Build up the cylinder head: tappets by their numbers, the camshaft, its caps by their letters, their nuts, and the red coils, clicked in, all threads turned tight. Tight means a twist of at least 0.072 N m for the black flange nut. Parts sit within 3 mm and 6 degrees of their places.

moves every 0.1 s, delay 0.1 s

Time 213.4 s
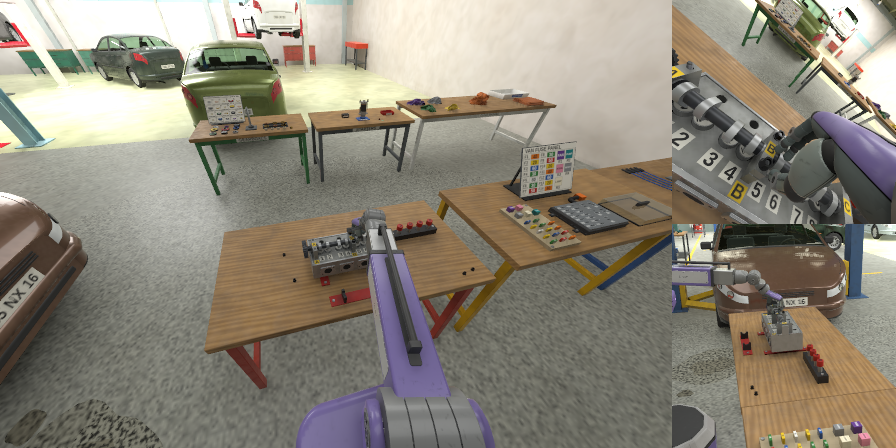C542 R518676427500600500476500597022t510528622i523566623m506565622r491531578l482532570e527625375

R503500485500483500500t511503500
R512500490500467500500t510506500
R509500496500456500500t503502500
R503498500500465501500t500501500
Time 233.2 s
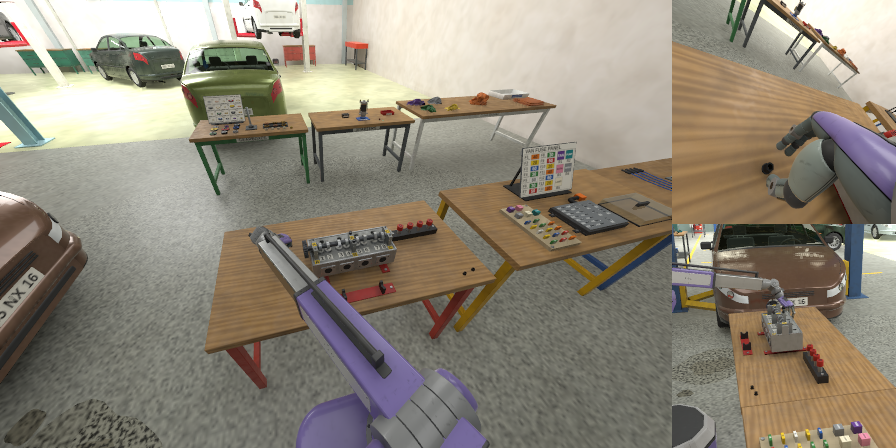C542 R430712440500600500552500586036t515522622i524573623m507573623r491531578l482532570e434655395

R500519500i500492500
R500514500t500504500i500492499m500495500
R500508499t500503500i500493499m500495500
R501502499t500503500i500494499m500495500
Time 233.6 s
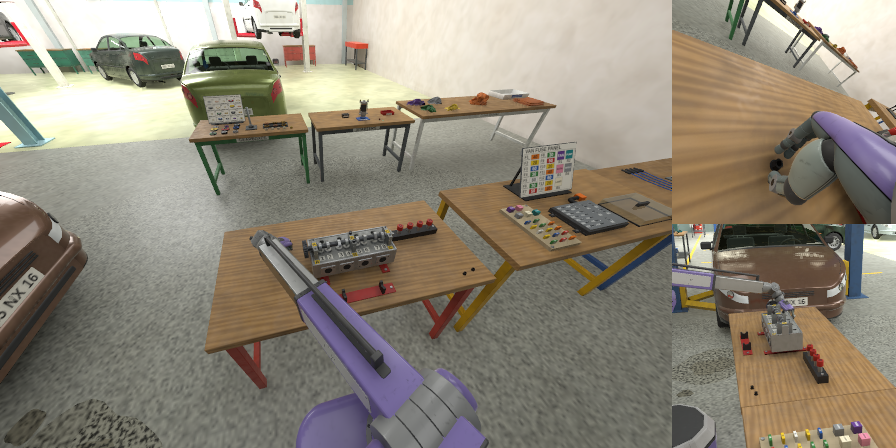C542 R430719440500600500553500585023t515527622i524563623m506567623r491531578l482532570e433662395

Rt500504500m500495500
Rt500504500m500495500
R501499500t500504500i500497499m500495500
Rt500504500m500495500
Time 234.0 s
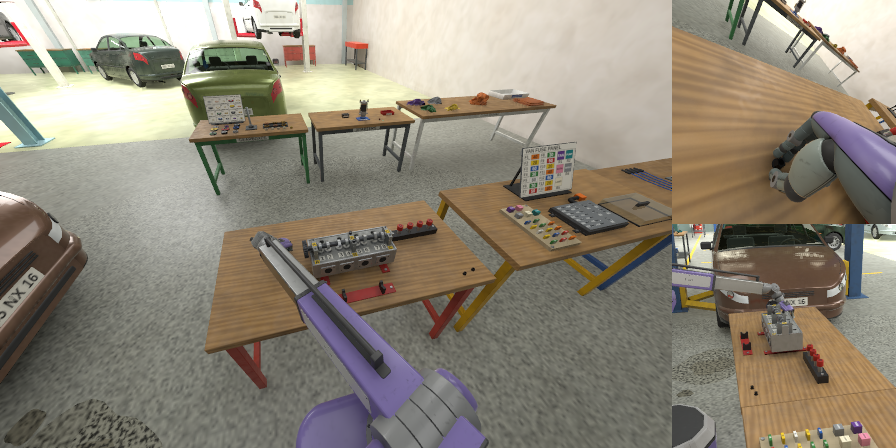C542 R430719440500600500553500585013t515531622i524559622m506561623r491531578l482532570e434662395

Rt500504500m500496500
R501499499t500504500i500502501
Rt499499500i500503501m500500499
hold
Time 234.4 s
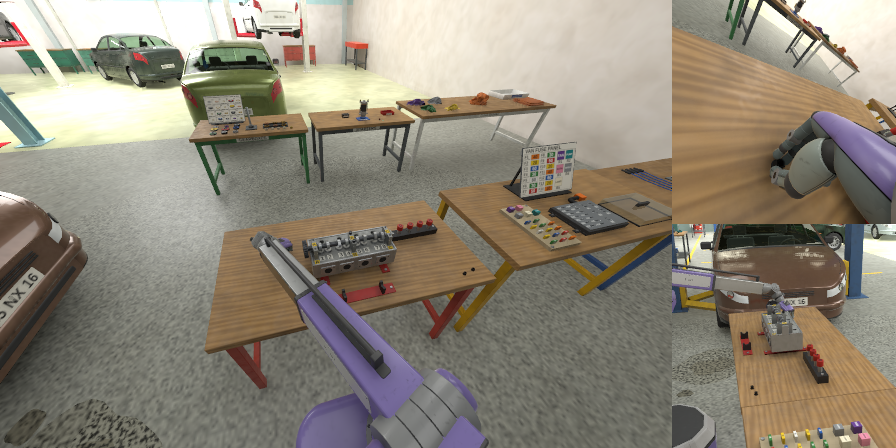C542 R430719440500600500553500585009t516534622i524558622m507558623r491531578l482532570e433662395

Ri500499500
Rt500506499i500499500m500497500
Rt501510497i499497499m499495499r500499496l501499498
Rt501508498m499496499l502499496
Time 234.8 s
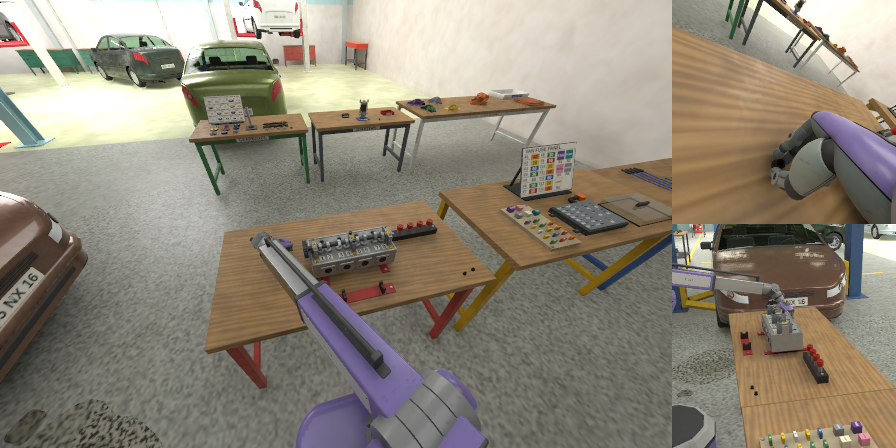C542 R430719440500600500553500585009t515534622i524558622m507558623r491531578l482532570e434662395

Rt500506498m500495498r500499496
Rt500507498i500498500m500494498r500499496l502499496
Rt500508497m500494497r500499496l501499496
Rt500509497i500497499m499493497r500499496
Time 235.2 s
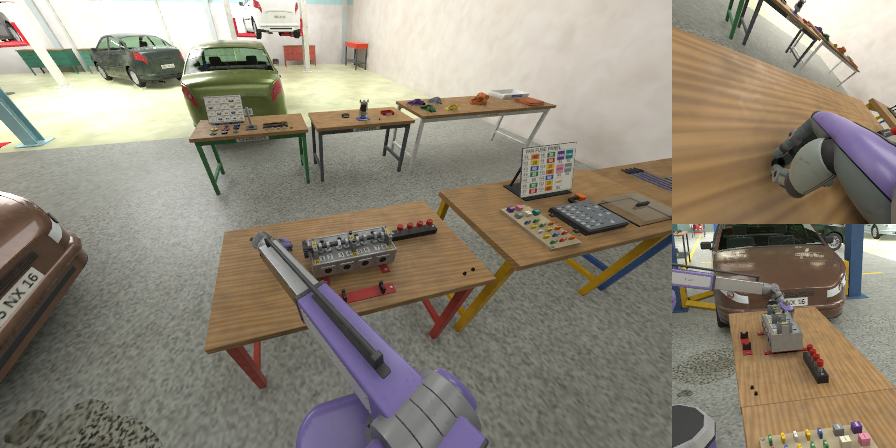C542 R430719440500600500553500585007t516536622i523557622m506558623r491530574l483531565e434662395

Rr500499496l501500496
Rr500499496l501500497
R501497500t499508497r500499496l501500497
R501484499r500499496l500500498
